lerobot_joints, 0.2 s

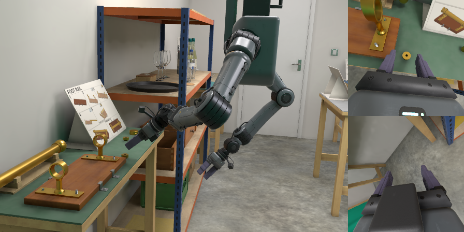R joints -45 13 -11 95 -4 -5 51, 202 -192 658, 64 25 -72, -32 -77 -55, 79. L joints 19 58 -66 124 21 -60 -121, 466 226 919, 76 0 -64, 0 -100 0, 54. Torso joints 485. Base. Camera 31 1678 1367, 17 -96 -21, -98 -18 3
{"right_j1.pos": -44.8, "right_j2.pos": 13.1, "right_j3.pos": -11.4, "right_j4.pos": 95.0, "right_j5.pos": -3.5, "right_j6.pos": -5.2, "right_j7.pos": 51.1, "right_grip.pos": 84, "left_j1.pos": 19.0, "left_j2.pos": 58.1, "left_j3.pos": -66.4, "left_j4.pos": 124.0, "left_j5.pos": 20.9, "left_j6.pos": -59.9, "left_j7.pos": -120.7, "left_grip.pos": 58, "t1.pos": 484.7, "forward.pos": 0.0, "left.pos": 0.0, "turn_left.pos": 0.0}

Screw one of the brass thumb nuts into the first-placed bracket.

{"right_j1.pos": -44.7, "right_j2.pos": 13.1, "right_j3.pos": -11.4, "right_j4.pos": 95.0, "right_j5.pos": -3.6, "right_j6.pos": -5.2, "right_j7.pos": 51.1, "right_grip.pos": 84, "left_j1.pos": 19.4, "left_j2.pos": 56.9, "left_j3.pos": -67.7, "left_j4.pos": 123.8, "left_j5.pos": 23.8, "left_j6.pos": -60.5, "left_j7.pos": -123.2, "left_grip.pos": 58, "t1.pos": 484.7, "forward.pos": 0.0, "left.pos": -0.1, "turn_left.pos": 0.0}
